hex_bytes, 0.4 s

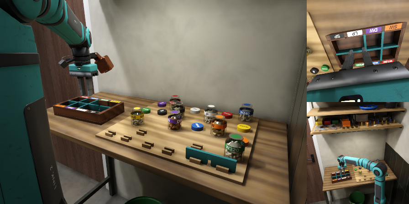R -291 220 813, 0 100 0, -92 0 38, 26. Camera 331, -1 31 95, 100 2 0

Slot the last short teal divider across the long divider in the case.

9963BC7BD80080054ABD1
